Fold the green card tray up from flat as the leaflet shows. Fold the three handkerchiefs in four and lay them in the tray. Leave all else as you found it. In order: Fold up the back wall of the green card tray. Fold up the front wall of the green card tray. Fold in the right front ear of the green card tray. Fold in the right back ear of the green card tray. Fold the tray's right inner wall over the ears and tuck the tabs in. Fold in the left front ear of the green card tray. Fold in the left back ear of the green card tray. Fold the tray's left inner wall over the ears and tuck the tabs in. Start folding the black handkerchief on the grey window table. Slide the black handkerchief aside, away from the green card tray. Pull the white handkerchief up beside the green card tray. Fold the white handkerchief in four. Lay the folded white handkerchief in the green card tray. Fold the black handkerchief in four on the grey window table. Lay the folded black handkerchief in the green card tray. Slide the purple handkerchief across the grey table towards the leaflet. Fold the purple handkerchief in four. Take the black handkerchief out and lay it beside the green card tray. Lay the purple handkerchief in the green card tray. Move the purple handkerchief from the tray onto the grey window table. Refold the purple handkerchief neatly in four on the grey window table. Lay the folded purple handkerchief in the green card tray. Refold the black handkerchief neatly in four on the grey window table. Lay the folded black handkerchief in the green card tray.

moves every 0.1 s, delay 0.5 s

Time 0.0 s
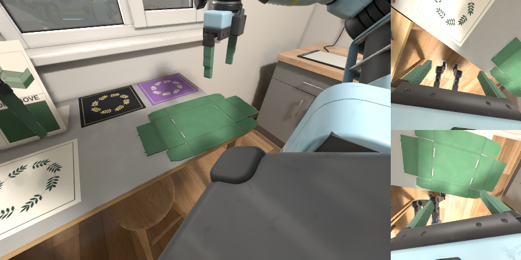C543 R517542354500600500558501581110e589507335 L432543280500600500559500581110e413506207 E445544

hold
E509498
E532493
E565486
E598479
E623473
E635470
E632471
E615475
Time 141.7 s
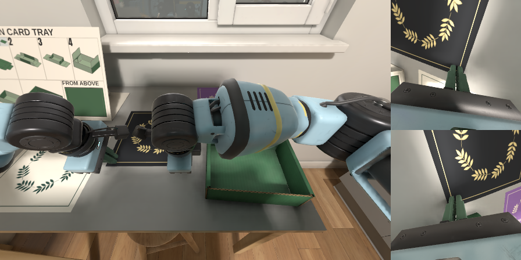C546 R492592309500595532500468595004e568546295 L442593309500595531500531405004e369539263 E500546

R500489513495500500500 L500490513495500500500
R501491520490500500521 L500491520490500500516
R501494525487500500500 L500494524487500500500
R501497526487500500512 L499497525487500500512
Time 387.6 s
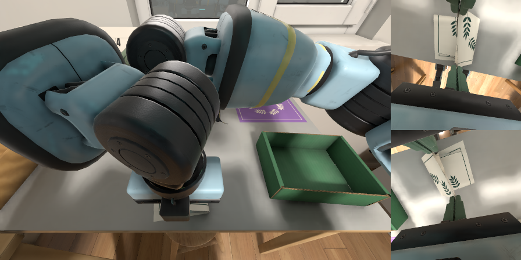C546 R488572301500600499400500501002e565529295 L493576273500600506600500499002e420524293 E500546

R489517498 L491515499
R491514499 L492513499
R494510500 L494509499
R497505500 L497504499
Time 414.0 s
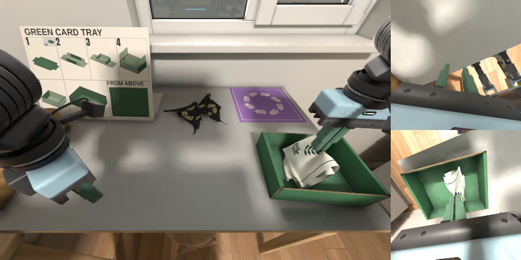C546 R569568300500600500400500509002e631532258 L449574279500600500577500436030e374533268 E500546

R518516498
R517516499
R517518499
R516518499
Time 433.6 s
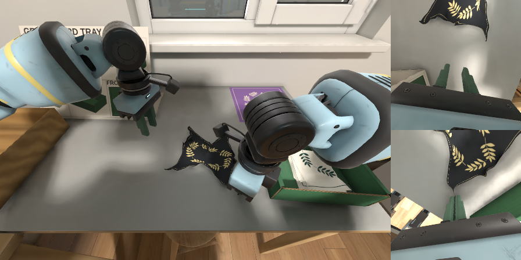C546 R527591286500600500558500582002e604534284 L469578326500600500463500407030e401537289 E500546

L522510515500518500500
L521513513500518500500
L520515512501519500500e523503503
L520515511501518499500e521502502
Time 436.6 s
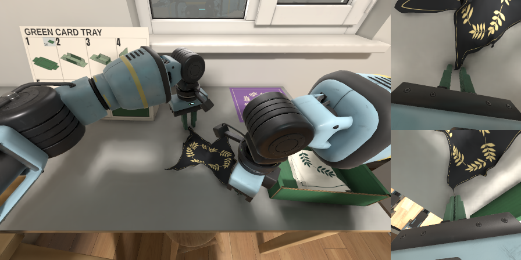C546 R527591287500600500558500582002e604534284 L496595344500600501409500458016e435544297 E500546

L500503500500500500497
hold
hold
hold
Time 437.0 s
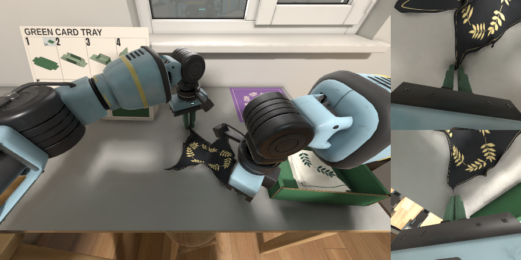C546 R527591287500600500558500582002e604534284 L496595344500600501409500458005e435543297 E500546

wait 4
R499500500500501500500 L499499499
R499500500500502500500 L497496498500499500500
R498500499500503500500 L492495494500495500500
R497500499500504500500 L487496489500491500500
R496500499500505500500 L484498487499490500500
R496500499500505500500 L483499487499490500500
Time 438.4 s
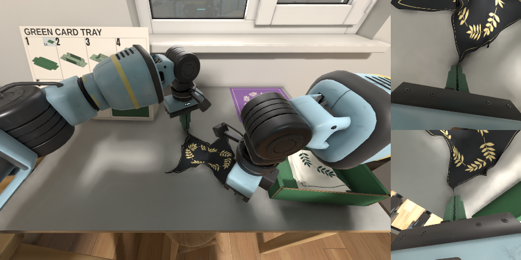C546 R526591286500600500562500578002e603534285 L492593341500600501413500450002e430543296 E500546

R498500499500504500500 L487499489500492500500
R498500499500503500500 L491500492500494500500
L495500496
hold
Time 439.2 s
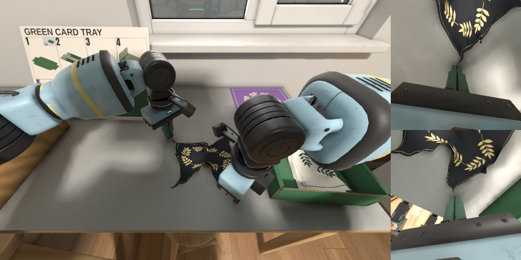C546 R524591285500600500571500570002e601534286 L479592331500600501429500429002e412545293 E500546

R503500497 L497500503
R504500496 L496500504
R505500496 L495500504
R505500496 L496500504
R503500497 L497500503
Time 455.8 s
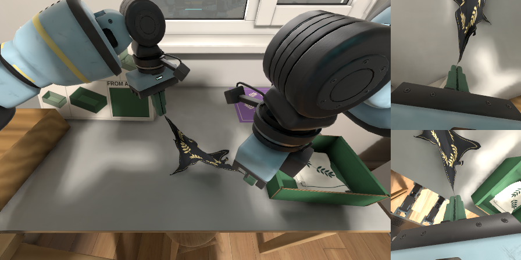C546 R526567282500600500571500571002e603522282 L476569334499600500429500429002e413532293 E500546

R499477501 L500477499e504487497
R500478501 L501478500e505488497
R500479501 L501479500
R500482500 L501482499
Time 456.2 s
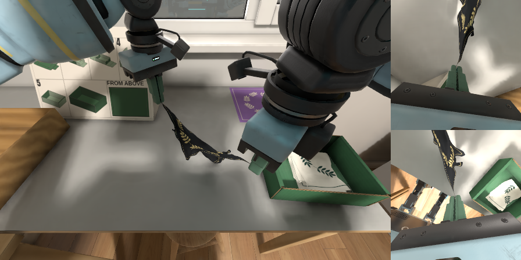C546 R526557282500600500571500571002e602516281 L476559333499600500429500430002e414523291 E500546

R499487500 L500488499
L500493500
hold
R500500500 L500500500500500499500
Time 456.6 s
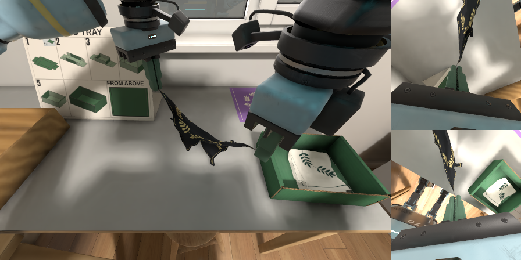C546 R526548283500600500571500571002e601511279 L477549333499600500429500430002e416517290 E500546

R500500500 L500501500
hold
hold
hold
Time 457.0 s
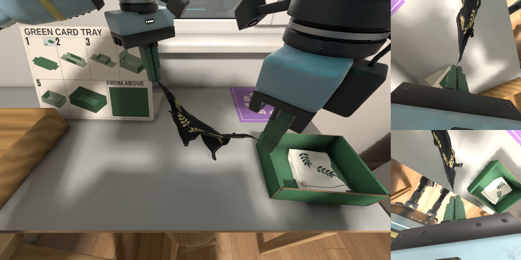C546 R526543283500600500571500571002e600509279 L477544333499600500429500429002e418514290 E500546

hold
hold
hold
hold
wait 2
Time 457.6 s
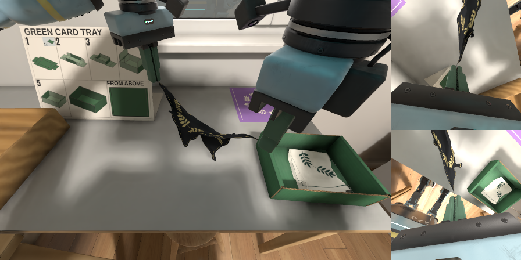C546 R526543283500600500571500571002e600509279 L477544333500600500429500430002e417514290 E500546

R502501505 L501501505
R505503510 L503502510
R508504515 L506504516
R509505518 L507505520
R509506520 L508505521
R509507520500501500500 L507506521
R508509518 L506508519
R505512515 L504511516
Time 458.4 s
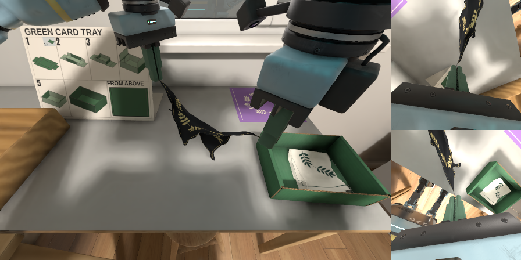C546 R527544285500600500571500571002e601510279 L478545336500600500429500430002e419515290 E500546

R502515510 L501514512501499500500
R499517505 L499517508e500505502
R496519500e500506502 L495519502
R494519497e500505502 L493520498
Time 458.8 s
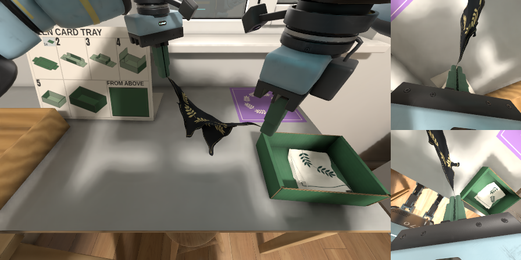C546 R531547294500600500571500570002e603514279 L481548345500600500429500430002e428516292 E500546

R492519493 L491520494
R490519490 L490519492
R490519489 L489519490
R489517489 L489518490
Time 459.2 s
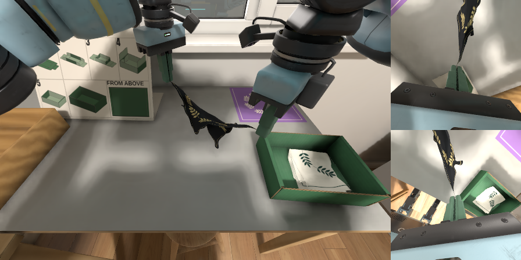C546 R532553297500600500571500570002e604518280 L481554349500600500429500429002e432518293 E500546

R490517489 L489518490
R490518489 L489518489
R490518489 L490518489
R489518489 L489519489
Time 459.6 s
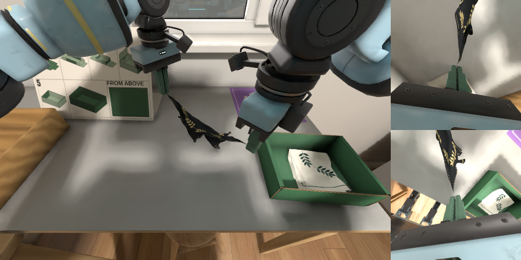C546 R528562294500600500571500570002e603521282 L477563347500600501429501429002e424523293 E500546

R489517489e492503505 L489518490499500501500
R489518489 L489518490
R490518489 L489519490
R489519489500499500500 L488520490e483507494
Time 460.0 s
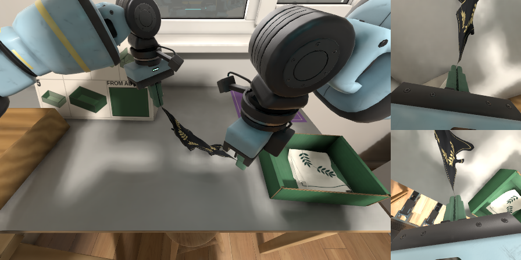C546 R524570290500600500571500570002e600524284 L473570342500600501430501429002e415527292 E500546

R490518490 L489518490
R491518489 L490517490
R491518489 L490518490
R491517490 L489518491
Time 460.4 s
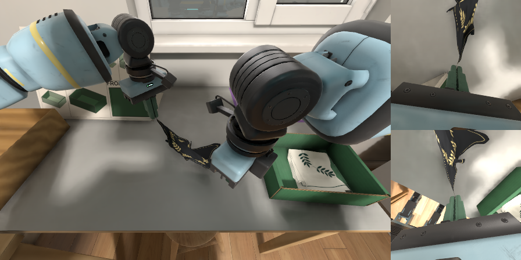C546 R519578285500600500571500570002e596526287 L468579338499600500429500429002e408531291 E500546

R492515492 L491516492
R494511494 L494511494
R497505497
L499502499
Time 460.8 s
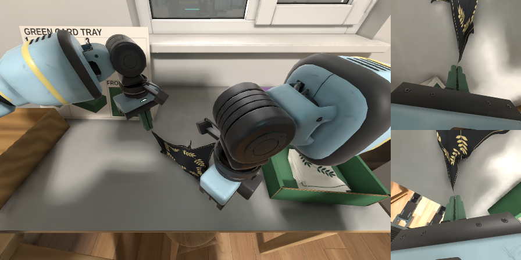C546 R515584281500600500571500571002e592530289 L464585334500600500429500429002e401535288 E500546

L500500500
hold
hold
hold
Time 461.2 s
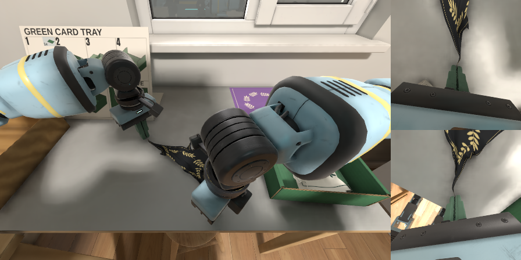C546 R512591277500600500571500571002e588533291 L460592330500600500429500429002e396538286 E500546

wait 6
R500500500500500500510
hold
hold
hold
R500501500500500500510
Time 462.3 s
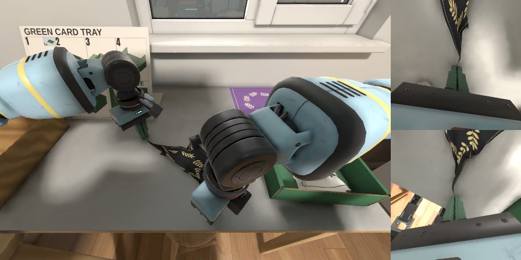C546 R512591277500600500571500570002e587533291 L460592330500600500429500429002e396539286 E500546

hold
R500500500
hold
hold
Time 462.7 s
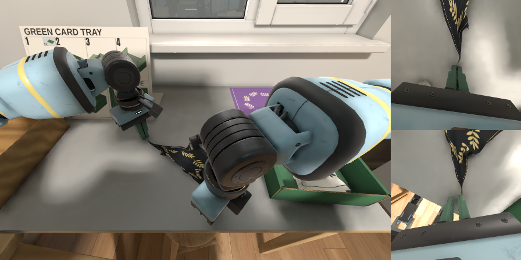C546 R512591277500600500571500571012e587533291 L460592330500600500429500429002e396539286 E500546

hold
R501493501500499500500
R502487502500497500503
R504485507500494500500
R506486513500490500500
R507489518500487500500e509495496
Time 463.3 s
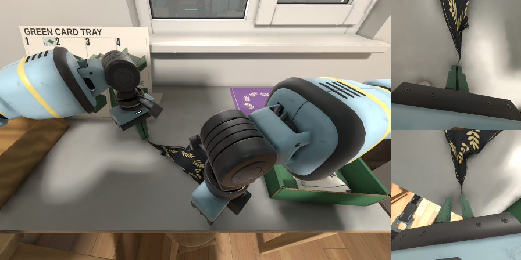C546 R512591277500600500571500571022e587533291 L460592330500600500429500429002e396539286 E500546

R507493521500486500504e509496496
R508496523500486500500
R508496524500486500500
R508497524500486499500
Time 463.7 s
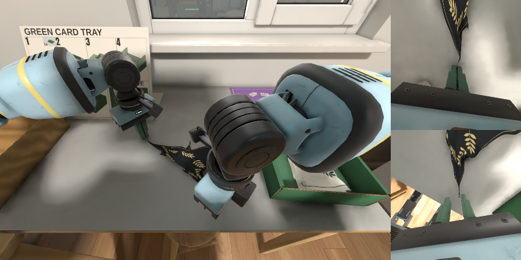C546 R513586279500600500566500575025e589531291 L460592330500600500429500429002e396539286 E500546

R507497524500485499504
R507497524500485500500
R506498524500485500500
R505499524501485500500
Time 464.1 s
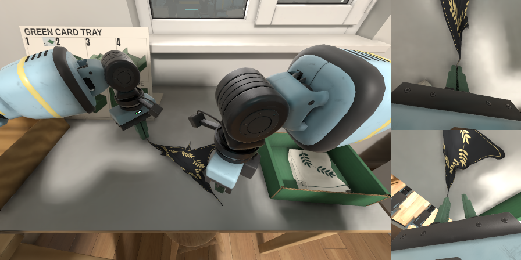C546 R516583289500600500549500587029e593530289 L460592330500600500429500429002e396538286 E500546

R503501523501486500500
R502503523500486500500
R500505523500485500500
R499506523500485500500
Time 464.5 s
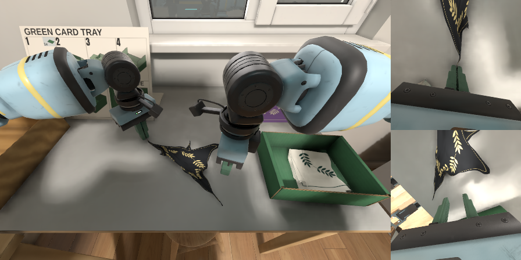C546 R519582299500600499528501596033e595532288 L460592330500600500429500429002e396539286 E500546

R499506523501486499500e493502503
R499507522501486499500e492500503
R498506521500486500500
R499505517500488500500
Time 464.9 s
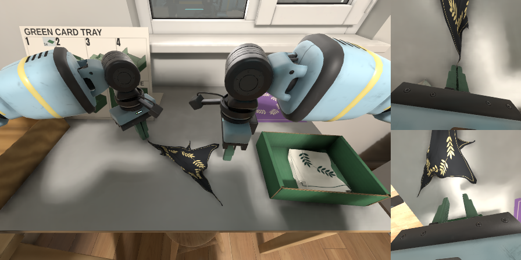C546 R521582309500600499507501600033e595533289 L460592330500600500429500429002e396539286 E500546

R500504513500492500500
R500502507501496500500
hold
hold
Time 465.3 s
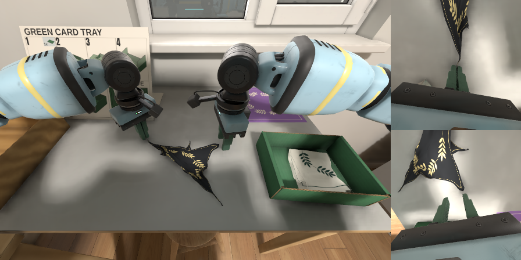C546 R520585318500600500488500599033e592535290 L460592330500600500429500429002e396539286 E500546

hold
R499501499500499500500
R497504498499497500500
R494507497499496500500
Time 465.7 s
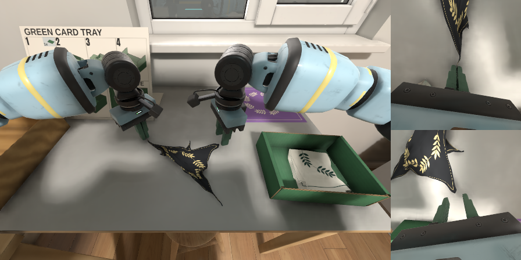C546 R520586324500600500475500597033e589536291 L460592330500600500429500429002e396539286 E500546

R493508497500495500500
R494509497500495500500
R495509497500497500500
R497508498
R498506499
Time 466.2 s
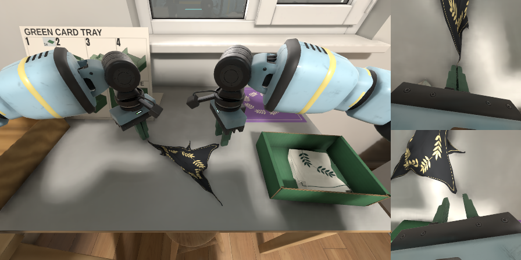C546 R519587323500600500473500596033e589537291 L460592330500600500429500429002e396539286 E500546

hold
R500501500
hold
hold
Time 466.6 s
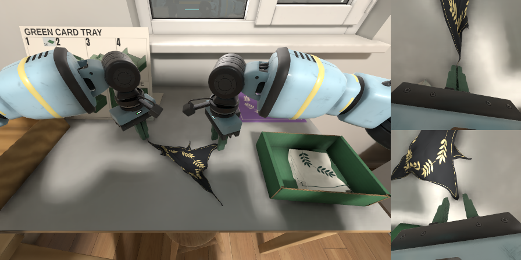C546 R517591322500600499467501594033e587539292 L460592330500600500429500429002e396539286 E500546

hold
R500501500
R500502500500499500495
R500502500
R500502500
R500502500
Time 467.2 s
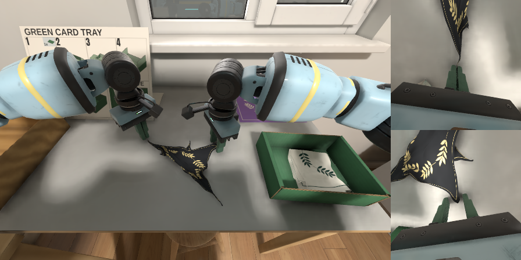C546 R516592322500600500467500594033e587540292 L460592330500600500429500429002e396539286 E500546

R500502500500500500494
R500502500
R500503500
hold
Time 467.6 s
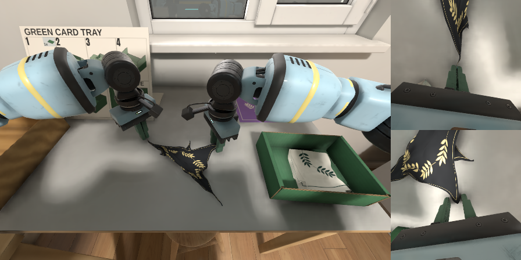C546 R516593322500600500466500594028e587540292 L460592330500600500429500429002e396539286 E500546

R500502500500500500492
hold
hold
R500501500
R500501500500500500496
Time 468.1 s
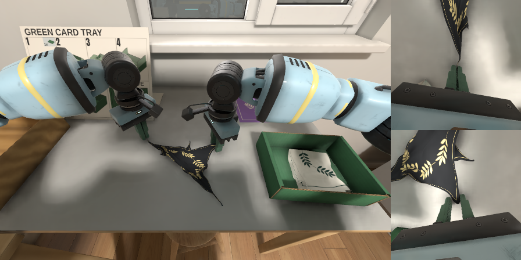C546 R516594322500600500466500594022e587540292 L460592330500600500429500429002e396539286 E500546

hold
R500502500
hold
R500502500500500500497
hold
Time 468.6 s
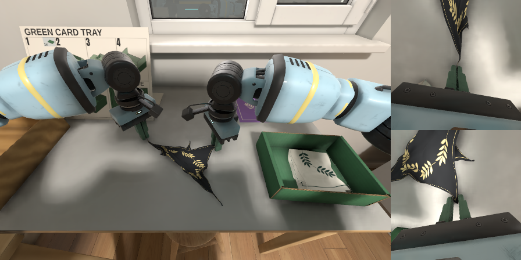C546 R516594322500600500466500594010e587540292 L460592330500600500429500429002e396539286 E500546

R500501500
hold
R500501500500501500495
hold
R500502501500500500500
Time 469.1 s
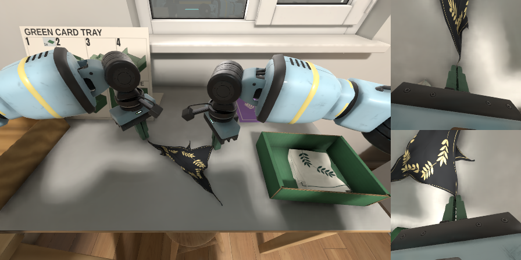C546 R516594322500600500466500594004e587540292 L460592330500600500429500429002e396539286 E500546

hold
hold
R500501500
hold
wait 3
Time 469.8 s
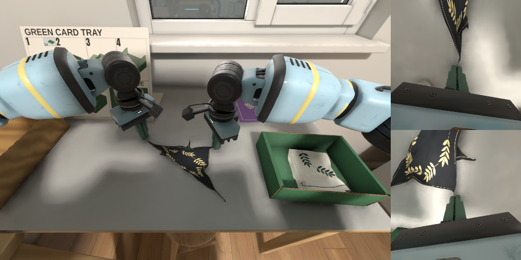C546 R516594322500600500466500594002e587540292 L460592330500600500429500429002e396539286 E500546

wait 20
R500496500 L501496498500498500500
R500490499 L501490496500496500500
R499483498 L501483494500494500500
R499478497 L502480492500493500500
R500476496 L502479491500493500500
R501476496500501500500 L502478490500493500500e499486498
R501477495500502500500 L501478490500494500500
R502477494500502500500 L501478490499494500500
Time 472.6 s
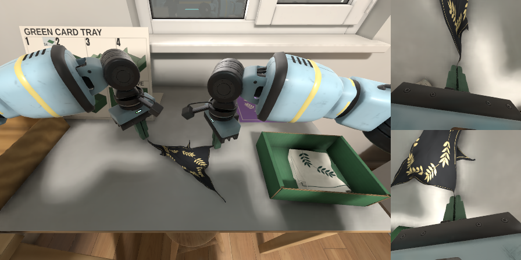C546 R516592321500600500466500594002e587539292 L460590329500600500431500427002e396538286 E500546

R502477493500502500500e503485497 L502479490499494500500
R502478494500503500500 L502479490500494500500
R501478493499503500500 L502478490500494500500
R501477493499502500500 L502478490500493500500
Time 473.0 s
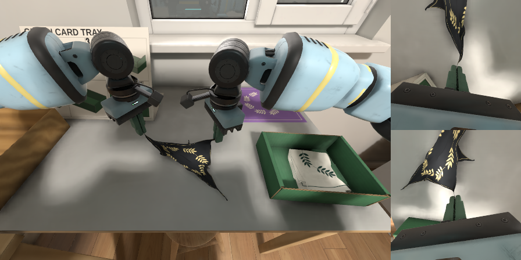C546 R516583320500600500466500594002e587535291 L461582326500600501438500421002e395533285 E500546

R502477494500502500500 L502478490500494500500
R502478493500502500500 L502478490500494500500
R502477493500502500500e501485496 L502479489499494500500e500485496
R502477493500502500500e502479494 L502479489499494500500e500487496
